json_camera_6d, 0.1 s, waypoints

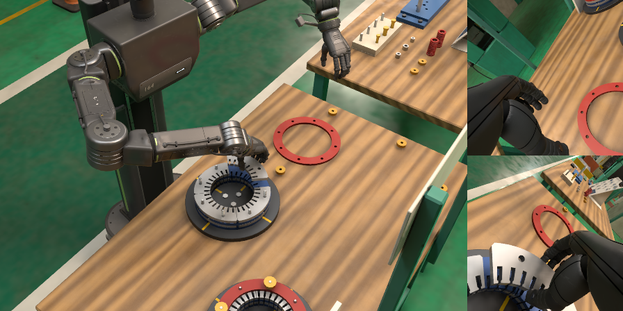R 42 18 1455, 0 69 72, 63 -56 54, 39, tips 13 14 105, 18 65 105, 4 65 105, -11 63 102, -23 61 92. L 285 -253 1531, 1 69 72, -44 -65 62, 58, tips 13 -4 105, 17 -75 105, 3 -75 106, -10 -75 102, -23 -75 92. Base. Camera 1172, -1 -69 -72
{"right": {"position": [0.042, 0.018, 1.455], "rotation": [-0.780, -0.453, 0.433, 0.626, -0.564, 0.539], "gripper": 0.039, "thumb": [0.013, 0.014, 0.105], "index": [0.018, 0.065, 0.105], "middle": [0.004, 0.065, 0.105], "ring": [-0.011, 0.063, 0.102], "little": [-0.023, 0.061, 0.092]}, "left": {"position": [0.285, -0.253, 1.531], "rotation": [-0.900, 0.319, -0.297, -0.436, -0.648, 0.625], "gripper": 0.058, "thumb": [0.013, -0.004, 0.105], "index": [0.017, -0.075, 0.105], "middle": [0.003, -0.075, 0.106], "ring": [-0.010, -0.075, 0.102], "little": [-0.023, -0.075, 0.092]}, "base": [0.000, 0.000, 0.000]}

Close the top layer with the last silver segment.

{"right": {"position": [0.049, 0.017, 1.464], "rotation": [-0.804, -0.428, 0.413, 0.595, -0.585, 0.551], "gripper": 0.025, "thumb": [0.014, 0.041, 0.097], "index": [0.017, 0.049, 0.101], "middle": [0.004, 0.058, 0.103], "ring": [-0.011, 0.060, 0.101], "little": [-0.023, 0.061, 0.092]}, "left": {"position": [0.284, -0.252, 1.530], "rotation": [-0.900, 0.319, -0.296, -0.435, -0.648, 0.625], "gripper": 0.059, "thumb": [0.013, -0.003, 0.105], "index": [0.017, -0.075, 0.105], "middle": [0.003, -0.075, 0.106], "ring": [-0.010, -0.076, 0.102], "little": [-0.024, -0.076, 0.091]}, "base": [0.000, 0.000, 0.000]}
